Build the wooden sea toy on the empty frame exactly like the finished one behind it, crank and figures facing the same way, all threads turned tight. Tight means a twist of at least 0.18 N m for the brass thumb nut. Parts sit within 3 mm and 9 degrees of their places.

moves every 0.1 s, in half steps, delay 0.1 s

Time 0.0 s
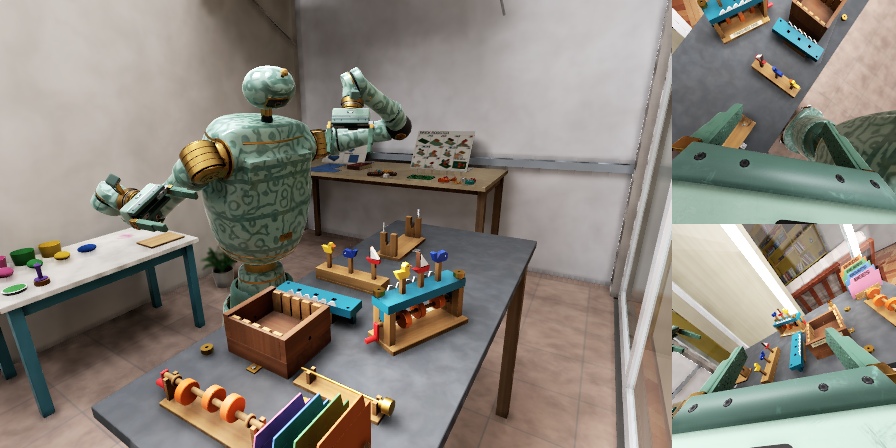C518 R405557471594508466465541416110e344581556 L508537541490590457402499520110e555523610

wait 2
L496500501498504502500
L492498499496508503500
L487498496497514505500e503506504
L481498495495518507500e503504510
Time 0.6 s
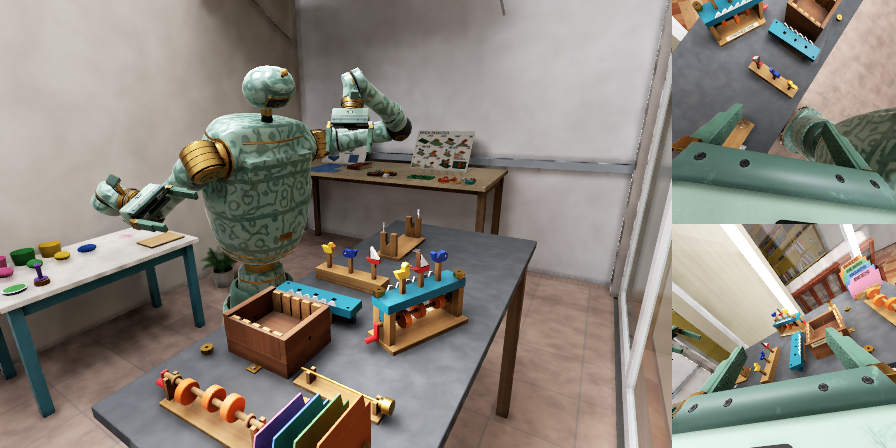C518 R405557471594509466465541416110e344581556 L507536541487589456403498524110e555524610

L475498494492524511500e504510512
L469494495488528514500e504514512
L463488493483530519500e504516516
L456482492479532523500e504518516
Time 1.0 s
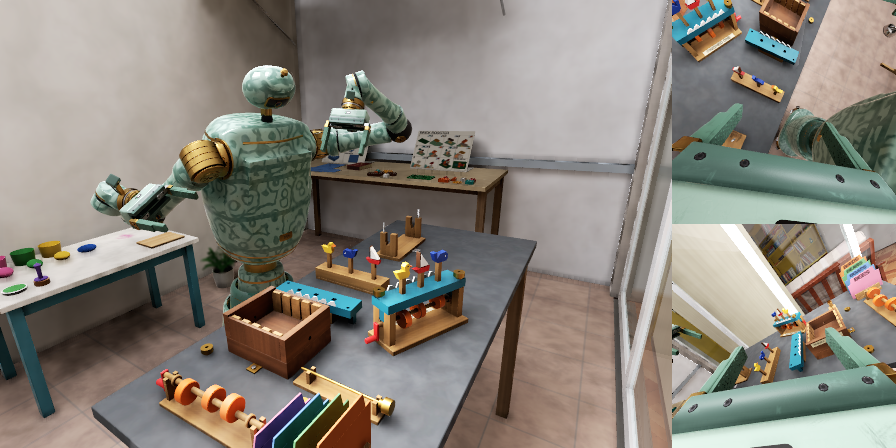C518 R405557471594509466465541416110e344581556 L502536539472584454409493541110e556525611

L452476493476534526500e504520516
L452464491470534531500e503518518
L452452493467532535500e503522520
L456440492462526540500e503526522
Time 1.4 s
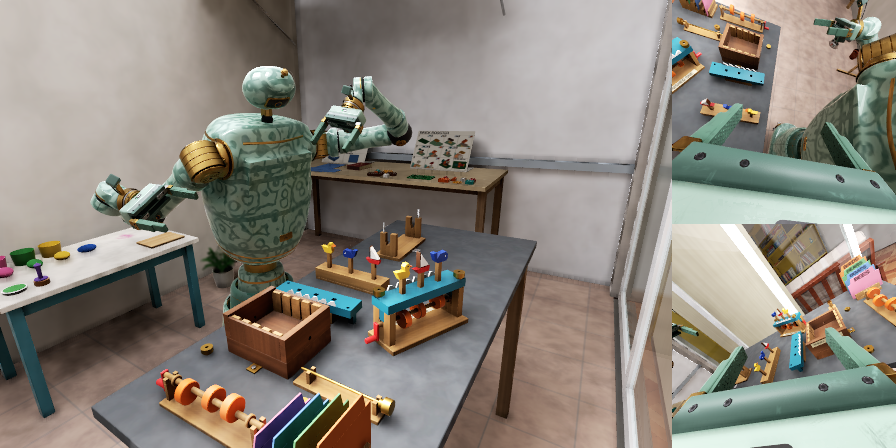C518 R405557471594509466465541416110e344581556 L492530537446567450424486564110e557529615

L464428491458520545500e504528524
L476416487455514549500e502526524
L494404485451506552500e502528526
L517398481451494554500e500528528
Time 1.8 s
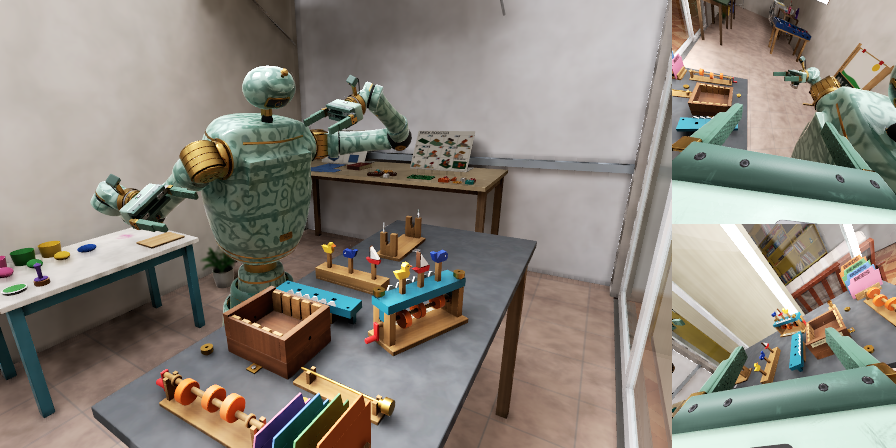C518 R405557471594509466465541416110e344581556 L485515535423530444438486577110e557534619

L545396477454482555500e500530530
L573400473458470557500e499528531
L600414469464460556500e496526529
L626432467470450555500e497530531
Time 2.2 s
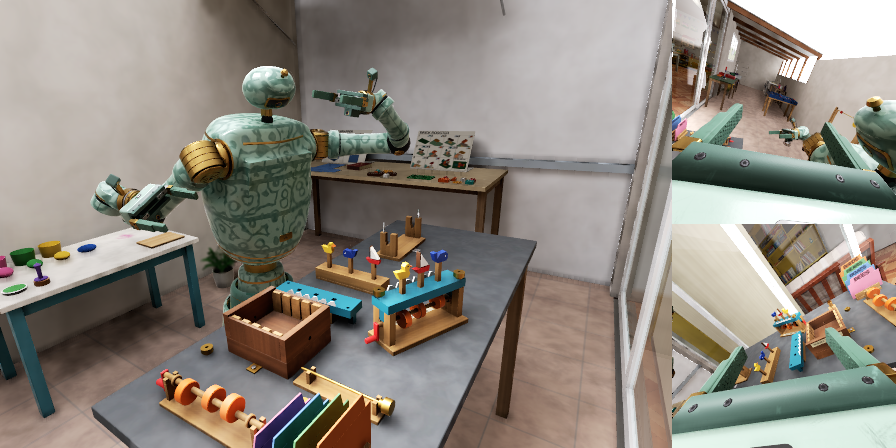C518 R405557471594508466465541416110e344581556 L496494530430481431432486572110e557539625

L651456465479440552500e495526531
L667488469491434548500e495526531
L676518476503430544500e493522531
L679552483516426540500e493522531
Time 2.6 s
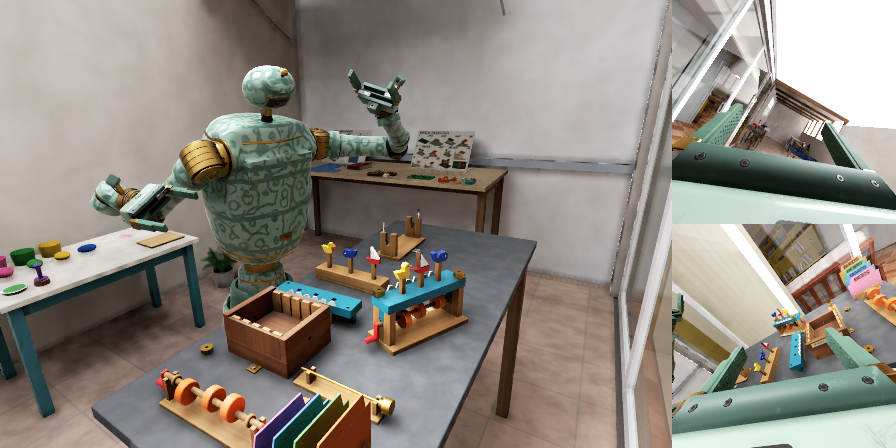C518 R405557471594509466465541416110e344581556 L527487524476455414415467542110e556543632

L673580494527426534500e492518529
L661608508537430531500e492516529
L643628523546438525500e492514527
L625640536554444522500e492512527
